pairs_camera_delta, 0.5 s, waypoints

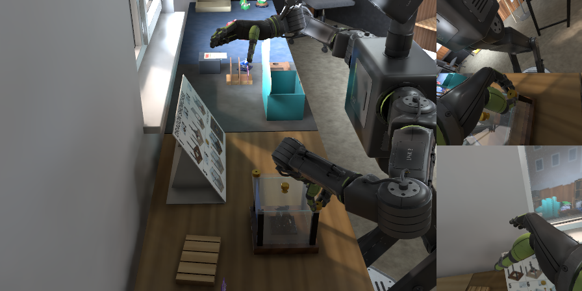R 39 -273 1297, -49 80 -34, -87 -48 13, 96, tips 15 -12 123, 21 106 124, 4 106 125, -13 107 122, -28 104 102. L 259 152 1195, 2 83 55, -78 36 -51, 17, tips 19 -31 124, 24 -63 126, 6 -62 125, -10 -43 56, -22 -42 51. Camera 1754, -2 -84 -54

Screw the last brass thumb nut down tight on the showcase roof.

R: position x=+0 y=+0 z=-1 rotation rx=+0.0 ry=-0.1 rz=+0.0 | L: position x=+1 y=+0 z=-1 rotation rx=+0.0 ry=-0.8 rz=-0.6 grip=-13 thumb thumb_x=-2 thumb_y=-4 thumb_z=-1 index index_x=-1 index_y=+2 index_z=-1 middle middle_x=+0 middle_y=+2 middle_z=-1 ring ring_x=+0 ring_y=+0 ring_z=+0 little little_x=+1 little_y=+1 little_z=+1
